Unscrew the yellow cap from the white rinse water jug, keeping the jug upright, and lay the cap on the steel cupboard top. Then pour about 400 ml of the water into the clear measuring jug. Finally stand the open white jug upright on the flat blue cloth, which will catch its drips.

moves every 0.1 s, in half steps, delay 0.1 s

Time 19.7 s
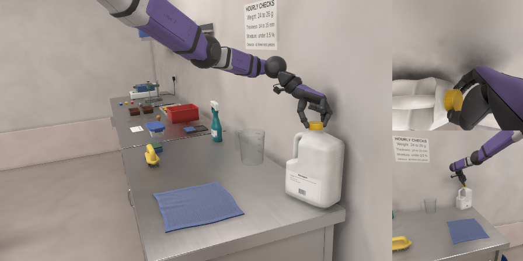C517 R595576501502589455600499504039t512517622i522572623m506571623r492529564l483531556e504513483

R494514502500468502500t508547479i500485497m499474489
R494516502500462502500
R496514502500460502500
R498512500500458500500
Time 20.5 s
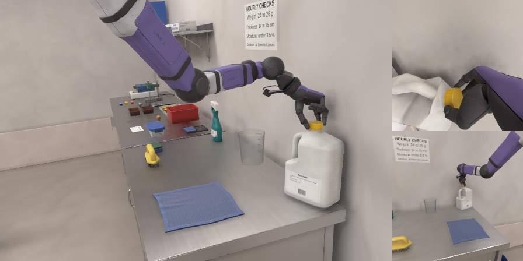C517 R594576500522589461587501550036t524521620i523575623m499569624r492529564l483531556e494534466

R500510502500454498500t498543481
R500510500500454496500
R500512502502454496500
R500512502502454496500
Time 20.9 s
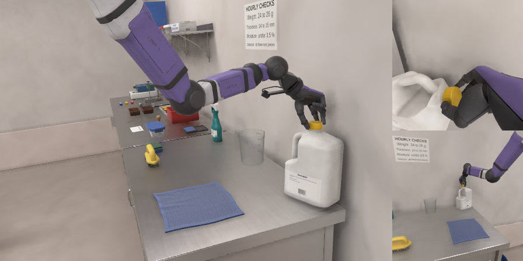C517 R594575500530590467572502569033t532523619i522575623m499567623r492529564l483531556e491538458

R500512500502454496500
R500510500502454494500t487539484
R500512502502460494500
R500512504502468494500
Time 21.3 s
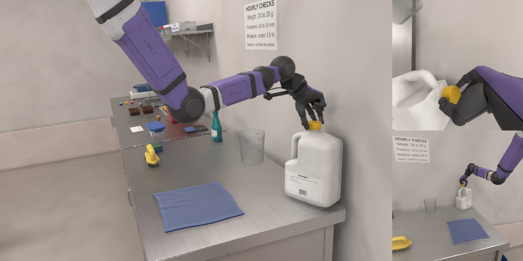C517 R594575500538590477548502587029t540526617i522575623m499565623r492529564l483531556e491541448

R502512502502480496500
hold
hold
hold
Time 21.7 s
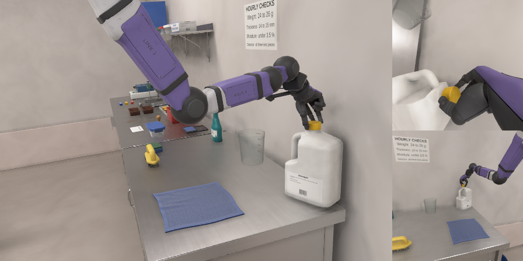C517 R593575500539590480542502591028t540527617i522575623m499565623r492529564l483531556e493541446

R502512502502484494500
R502512502502472494500
R502512500502464496500
R504512502502462496500
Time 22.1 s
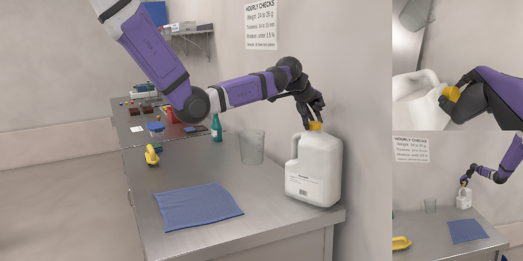C517 R593575500542590486530501595025t543529616i522575623m500565623r492529564l483531556e496540444

R502512502502462496500t481534487
R502512502502464496500
R500512502504470496500t478535487i499478495m505477489
R500512504504478496500
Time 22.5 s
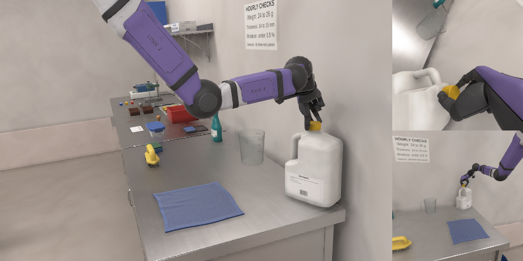C517 R594575499544590493511502599020t548533614i522575623m500562622r492529564l483531556e502537441

R498512506502486496500t475533487i500477494m504478488
Rt474534486m502477487
hold
hold
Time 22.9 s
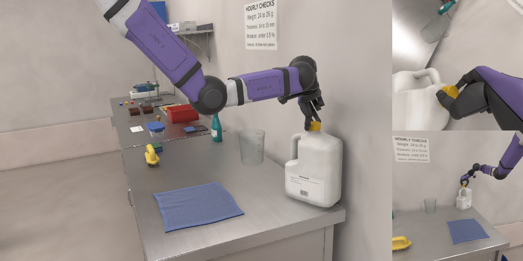C517 R594575500544590496505502600018t551533614i522572623m502560623r492529564l483531556e505535441

R498514504504504496500t473531490i499482496m502481490
R498514504504512496500t472528492i500484497m503483491
R498516504502516496500t471527493i500485497m501484491
R496518504502516496500t470528493i499489497
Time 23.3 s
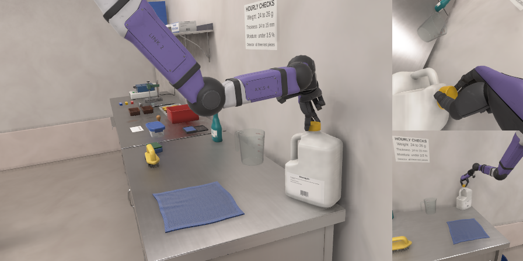C517 R594574500543590493513501599022t552528616i524569622m508560623r492529564l483531556e503536442

R494518504502512496500t470529493i498490498m498485492
R496516504502510494500t471528493i499490498m500486492
Rt473528493
R496516502t473528494i499490498m500485493
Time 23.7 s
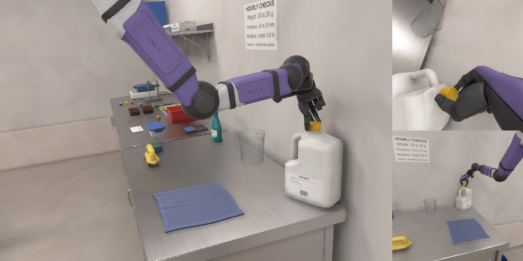C517 R594574500543590489521501598025t548526617i523570622m505562624r492529564l483531556e500538443

R498516502502498496500i499491498
hold
hold
Rt474528494m500485493
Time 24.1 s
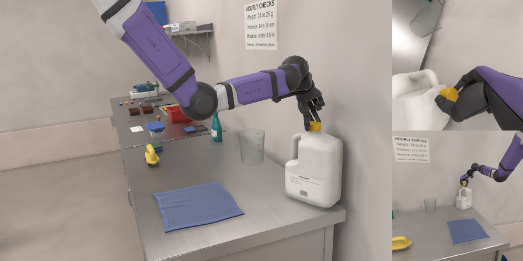C517 R594574500543590489522501598026t547525618i523570622m505562624r492529564l483531556e499538443

Rt475533491i499489498m500483491l501500501
R500516502502502496500t478542482i499483495m500477487
R502514502502508496500t478543481i499482495
R500512504502518496500t479544480m501476486
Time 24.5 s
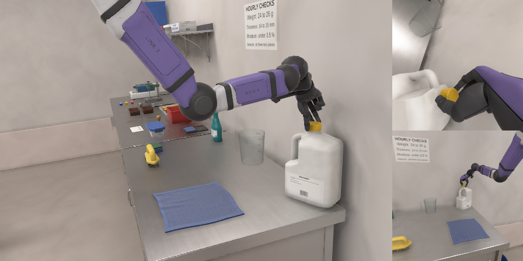C517 R594574500542590488525501597025t546525618i522569622m505562624r492529564l483531556e498539443

R500512504502528496500
R498510504500534496500
R500508502500536496500
R498506502500536494500
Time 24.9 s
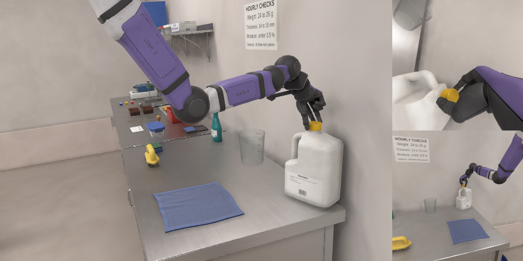C517 R594574501538590479546502589029t541524620i523570622m504566625r492529564l483531556e493541447

R498506500500536494500
R496504500500536496500t485545478m501471484
R500502498500538496500
R496500498500538498500t486544478i498480495
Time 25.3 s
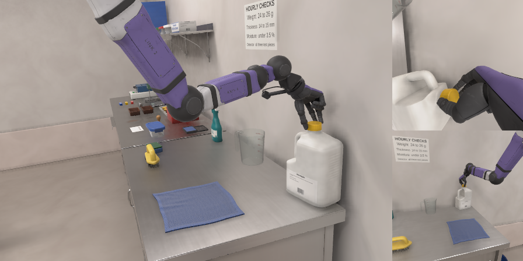C517 R594574501533590470567500574029t540524620i523571622m504567625r492529564l483531556e490540454

R494498500498538498500
R496498502498538498500t489545478
R498496504498538498500
R500494502498538498500
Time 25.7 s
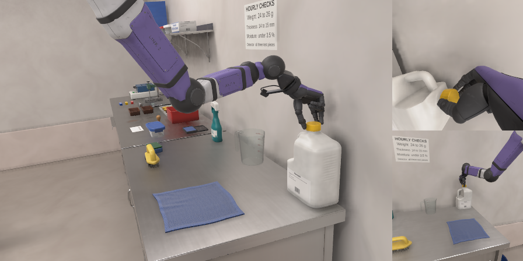C517 R593574500524589462584500555030t539524620i523571623m505567625r492529564l483531556e492536463

R502492502498538498500t490545477
R504490504500538498500
R506490504500538498500
R508490505500538498500t490544478
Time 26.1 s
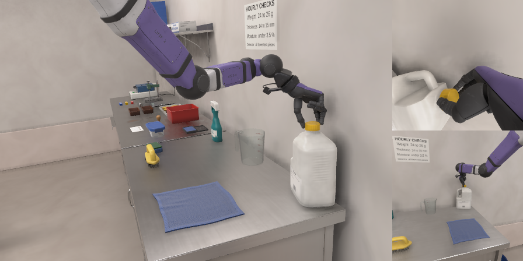C517 R593574500515589458594501534029t541525620i523571623m505566625r492529564l483531556e495530471

R508490507500536498500
R508490505498536498500
R510492503498534498500
R510492503500526498500
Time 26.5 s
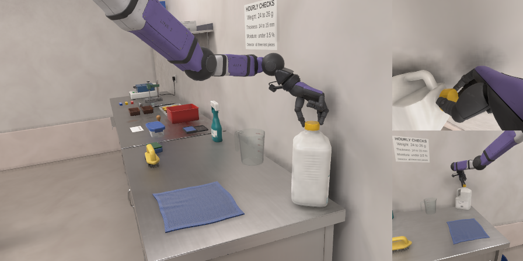C517 R593574500503589455600501509028t542524620i523570623m505565624r492529564l483531556e502518480

R508494501500518496500t490545478m500473486
R504496500500512498500t491545476m500477488
hold
R504496500500502498500
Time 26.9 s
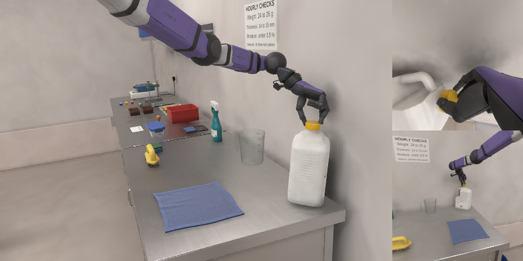C517 R594573501498589455600501498026t541525620i523570623m504562623r492529564l483531556e506508486

Rt492544477i498480494m501478488
hold
hold
R502496502500498498500
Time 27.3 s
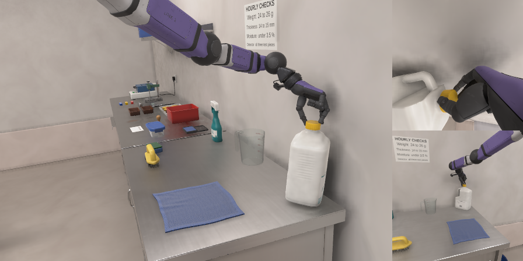C517 R594573501499589455600501499024t542527619i521571623m503561623r492529564l483531556e506508486

R502496500500492498500
R500496500500482498500t490541479i499478494m502479489
R498496498500474498500t489539480m502480489
R496496500500470498500
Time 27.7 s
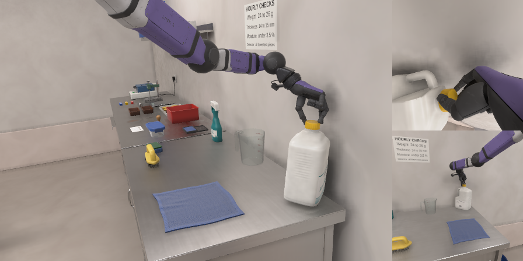C517 R593573501504589455599501510020t547531617i521571623m504559623r492529564l483531556e502517481

R496496500500468498500t477538482i500480495m501479488
R498494500500468498500
R500494500500468498500
R502492502502468498500
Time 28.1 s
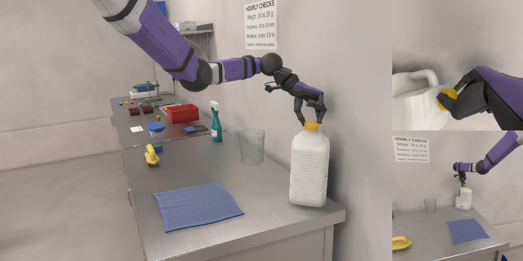C517 R593573500514589456595501532021t544530618i521572623m503561623r492529564l483531556e497527473

R500494502502468500500
R500494502502468500500
R500496500502466500500
R500494500502468500500
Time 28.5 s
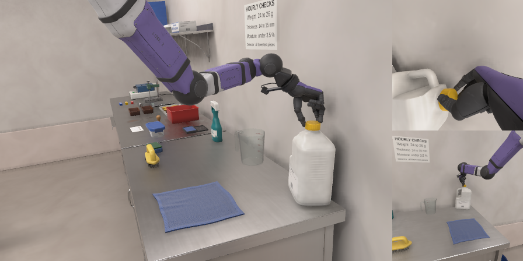C517 R593573500524589461585500553021t543530619i521572623m503561624r492529564l483531556e492535465

R502494500502468500500
R502494502502468500500
R500494498502470500500
R500494500502478500500
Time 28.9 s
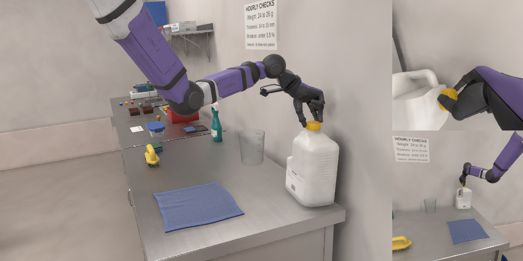C517 R593573500532589467571500571022t543530619i522572623m503562624r492529564l483531556e490540457

R502494500502486500500
hold
hold
Rt483539480m502476486
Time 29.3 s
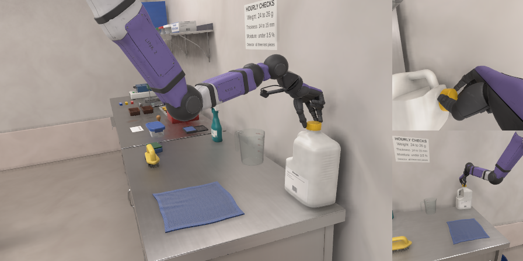C517 R593573500534589470566500575022t543530619i522572623m503562624r492529564l483531556e489541454

hold
hold
R504494502
R508494505
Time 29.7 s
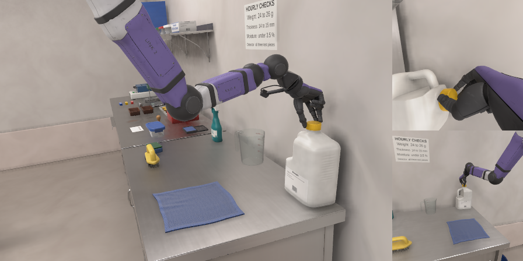C517 R593573500534589470566500575022t544530619i522572623m503562624r492529564l483531556e489541454

R514494505
R518496507
R516500507500498500500
R512506505
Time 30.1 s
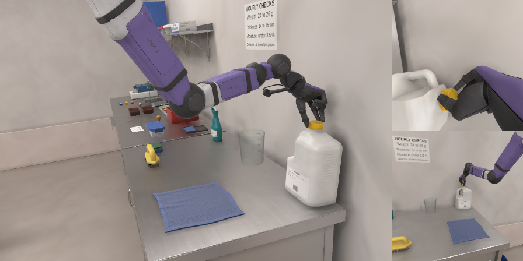C517 R596573501534589470566500575022t544530619i522572623m503562624r492529564l483531556e492539455

R506508500
R502516498t489532486i499484496m502481490l500500501
R500518498t495511497i500494499m501493497r500500499l500500501
Rt499499500i500501500m499501500r501500500l501500500
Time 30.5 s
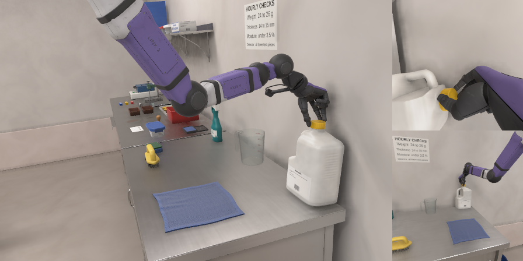C517 R598573502535589470566499575023t546530618i522573623m505562624r492529564l483531556e493539455

Rt498498500i500502500m498502500r500500501l501500500
R494516496t499498500i500503500m499505500r499500500
Rt498497501i500504500m500506501r499500500
Rt489487503i500512500m500520500r499501504l500499504
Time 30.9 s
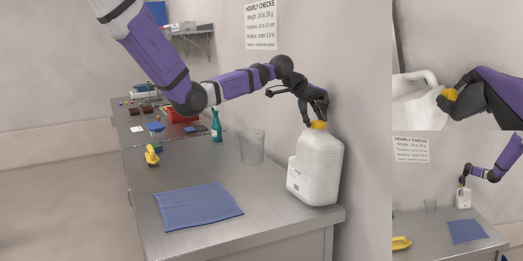C517 R598573502535589471566499575027t545527618i522576623m503562622r492529564l483531556e492539455

Rt477477504i501519499m502528500r499501506l499500508
Rt476472502i501519498m503535499l500500507
Rt482486501i501511498m505533497r500500506l500502509
Rt491498500i501503500m503512499r500500506
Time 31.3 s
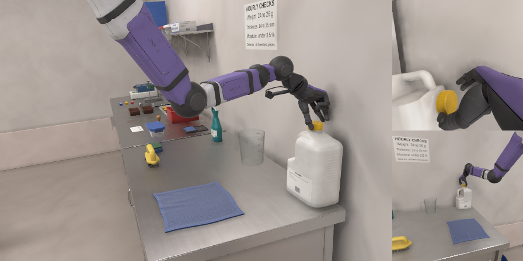C517 R597575501534589470566500575084t521498622i523597621m506597622r492530572l482530564e492539455

Rt493505500i501497501m501496501
Rt493505500i500495501m500491502r500501503
Rt494505499i500495501l500501502
Rt496505500l500501502
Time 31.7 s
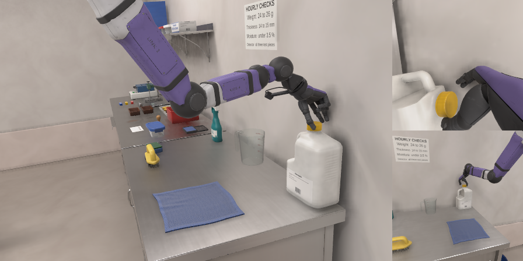C517 R597575501534589470566500575077t514501622i524593622m507593623r492530577l482532568e492539455

hold
Rt499504500l500500502
R500500502496500496500r499500500l500500501
R498500504493502491500t500504500
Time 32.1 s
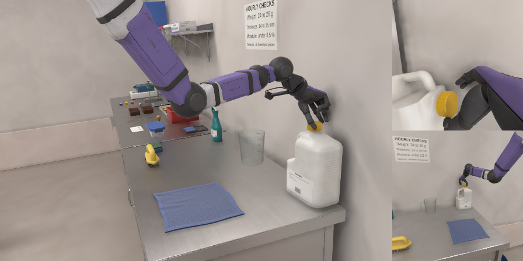C517 R597575501534589470566500575072t513504622i524591622m507591623r492531578l482532570e492539455

R496502506487502485500
R496502506481502479500t501503500
R491504507476502474500t502503500
R491504509474504474500
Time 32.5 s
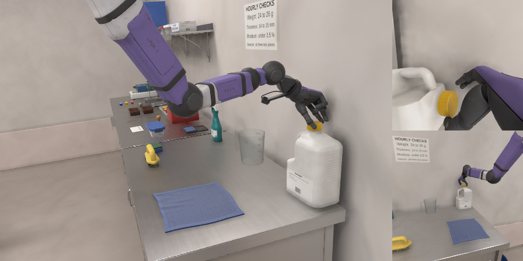C517 R597575502544581461567499575071t512505622i524591622m507591623r491531578l481532570e489539458

R491506507474504474500t503502500
R493506508476504472500
R494508506474504472500t504502500
R496508506474504474500
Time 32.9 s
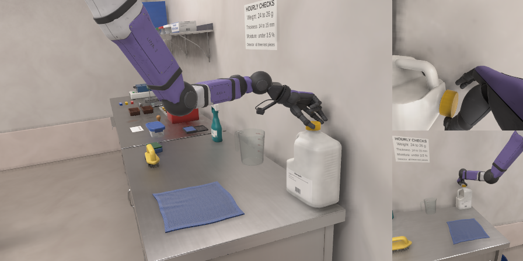C517 R596576502556563447569500573071t512505622i524591622m507591623r491531578l481532570e486539462

R498508506474504474500t505502500
R498510504474504474500
R498512504476504474500t505502500
R498510504478504476500t506501500
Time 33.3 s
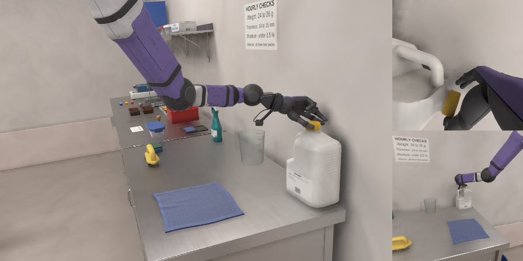C517 R596576503564541435571501571072t513505622i524591622m507591623r491531578l481532570e485537468

R498508504483502483500
R498504506489502487500
hold
R498502504498500498500t505502500
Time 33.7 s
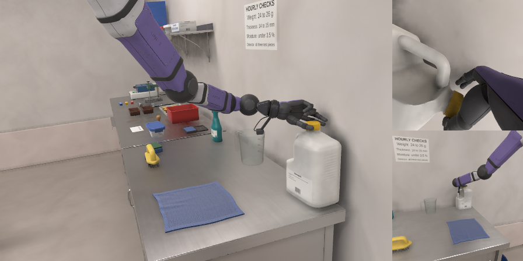C517 R596577503567526430572500569072t514504622i524591622m507591623r491531578l481532570e487532474

hold
R500502502
hold
hold
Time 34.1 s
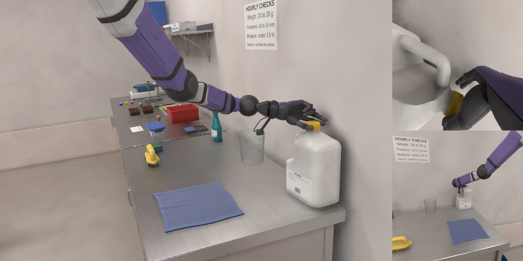C517 R596577503567526430572500569073t515504622i524591622m507591623r491531578l481532570e487532475

R494500498t505504500i500499500m499499500
R488500495
R484500493t504504500m500499500
R486498493t502504500
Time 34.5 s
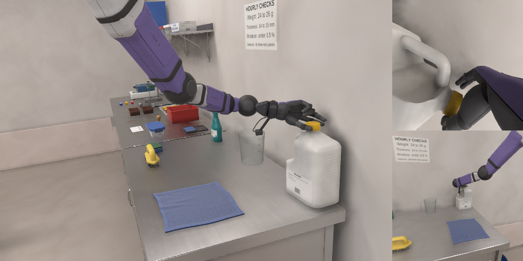C517 R594577502567526431572500569071t519505622i524590622m506590623r491531578l481532570e485534472

R490498493
Rt498501500
R496500498t496498500
hold
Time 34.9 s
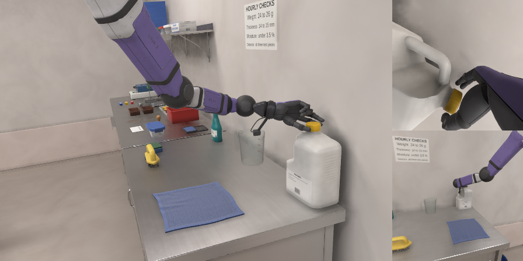C517 R592577501567526430572500569068t518507622i524590622m507590623r491531578l481532570e483536471

Rt497504500i500491501m500495500
hold
Ri500493500m500495500
Rt500502500m500495500
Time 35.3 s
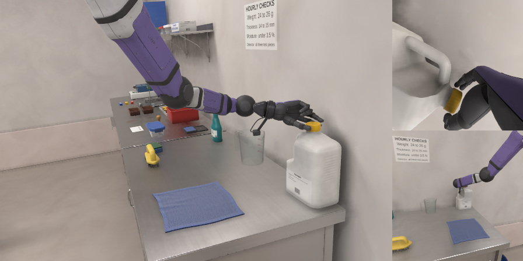C517 R592577501567526430572500569058t515510622i523582623m507586623r491531578l481532570e483536471

Rt500501500i500498500m500495500
Rt500502500i500495500m500495500
Rt500503500i500495500m500495500
Rt500504500i500496500m500495500
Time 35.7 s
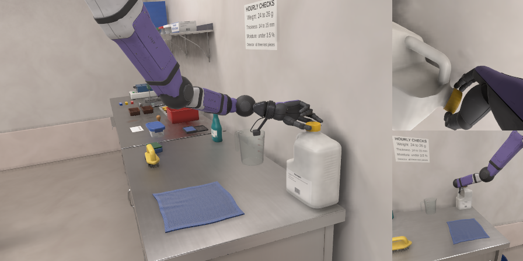C517 R592577501567526430572500569051t515512622i523577623m507580623r491531578l481532570e483536471

Rt500499500i500495500m500495500
Rt500499500i500495500m500495500
Ri500495500m500495500
Ri500495500m500495500
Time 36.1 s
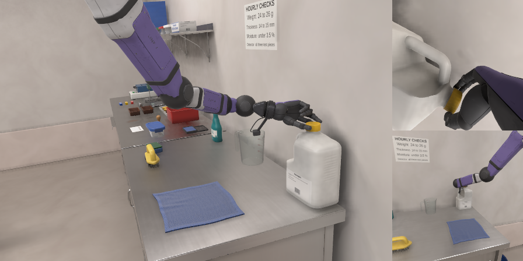C517 R592577501567526430572500569046t515511622i523572623m506573623r491531578l481532570e483536471

Ri500497500m500495500
Ri500500499m500495500
Rt500510499i500494499m500496499
Rt502528494i499485497m499489496r500499497l501500498
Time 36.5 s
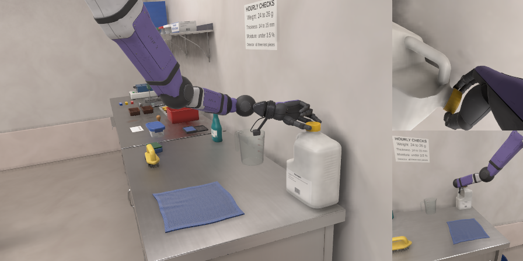C517 R592577501567526430572500569044t515512622i524571623m507570623r491531578l481532570e483536471

Rt504543485i497477494m499480491r501499496l502499496
Rt505546481i497474492m499477489r501499496
Rt505547481i496472492m499476489r500499496l502500496
Rt505546481r500499496l502500496
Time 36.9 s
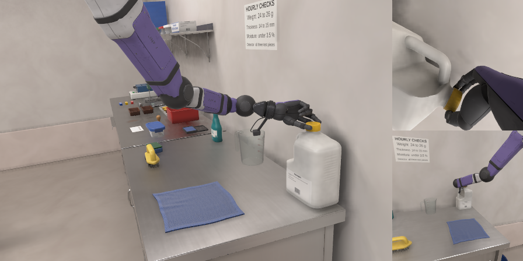C517 R592577501567526430572500569040t515515622i525570623m507569623r492530575l483531566e483536471

Rr500499496
Rt505546480i498472491r500499496l501499496
Rr500499496l500499496
hold
Rr500499496l500500497
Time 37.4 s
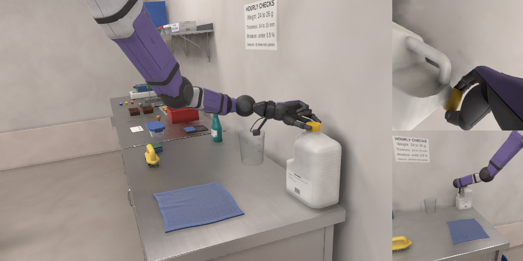C517 R592577501567526430572500569040t515515623i523570623m506569623r492528568l483530559e483536471

hold
Rr500500497
R500502498
hold
Rr500501498
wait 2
R500498498r499501497
R500494498
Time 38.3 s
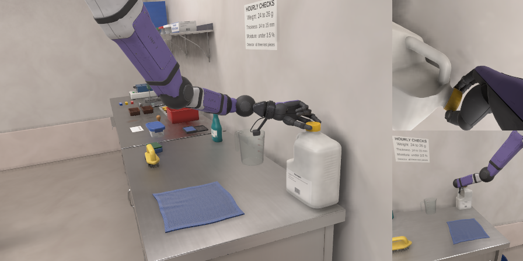C517 R592577501567526430572500569040t515515623i523570623m506570623r492529565l483531557e483536471

R502488498
R506482500
R514480505
R523482512
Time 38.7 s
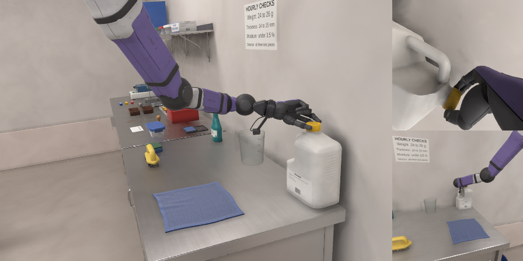C517 R593575500567527430572501569040t518515623i523570623m507569623r492529564l483531557e483536470

R525492512
R519498509
R510504505t500545480
R506508504500500498500
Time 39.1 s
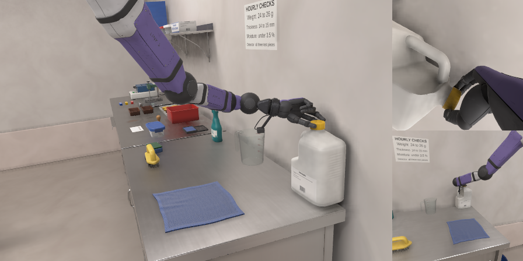C517 R596575502567526430572500569039t518515622i524570623m507569623r492529564l483531557e486533473

R502510502
R502508502
hold
hold
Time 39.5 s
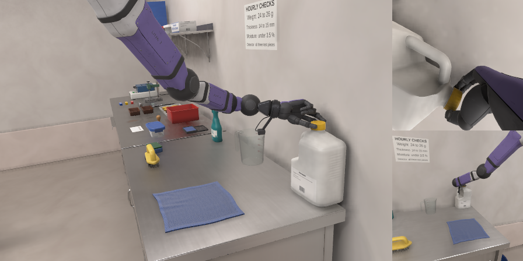C517 R597577503567526430572500569040t515516622i523570623m506570623r492529564l483531557e488531475

hold
R500504496500494500500
R500506496500486500500
R500506494498480500500
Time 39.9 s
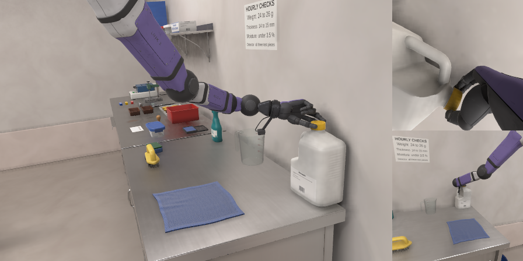C517 R597577503570526433569499572039t514516622i523570623m506570623r492529564l483531557e486534471

R500506494498474502500
R502506494500468502500
R502506494500464500500
R504506496500460500500
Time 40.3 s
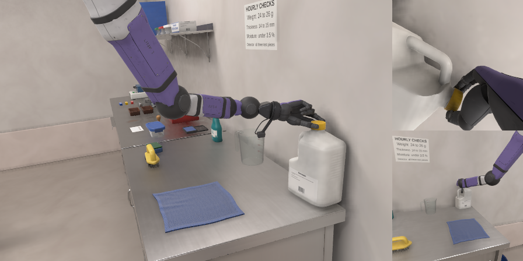C517 R596577502579526444558500582039t513516622i522570623m506570623r492529564l483531557e481541462

R504506496500458500500t506545481m499474488
R504506496500458502500
R504508496500458502500
R504508494500460502500
